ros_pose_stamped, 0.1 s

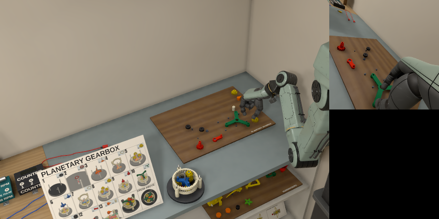R 573 -8 96, -1 11 -99, 79 61 6, 13, tips 20 33 148, 21 79 150, 8 53 89, -13 49 80. Base. Camera -620 694 1271, 75 -18 -64, -30 -95 -8
pose: {position: {x: 0.5733, y: -0.0084, z: 0.0960}, orientation: {x: -0.437, y: -0.898, z: -0.045, w: 0.030}}
gripper: {position: 0.0135}
thumb: {thumb_x: 0.0197, thumb_y: 0.0331, thumb_z: 0.1483}
index: {index_x: 0.0208, index_y: 0.0787, index_z: 0.1498}
middle: {middle_x: 0.0080, middle_y: 0.0526, middle_z: 0.0893}
ring: {ring_x: -0.0133, ring_y: 0.0486, ring_z: 0.0799}
base: {forward: 0.0000, left: 0.0000, turn_left: 0.000}

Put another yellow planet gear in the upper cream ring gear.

pose: {position: {x: 0.5975, y: -0.0517, z: 0.0889}, orientation: {x: -0.460, y: -0.886, z: -0.043, w: 0.025}}
gripper: {position: 0.0138}
thumb: {thumb_x: 0.0198, thumb_y: 0.0328, thumb_z: 0.1483}
index: {index_x: 0.0207, index_y: 0.0791, index_z: 0.1499}
middle: {middle_x: 0.0080, middle_y: 0.0525, middle_z: 0.0893}
ring: {ring_x: -0.0132, ring_y: 0.0486, ring_z: 0.0800}
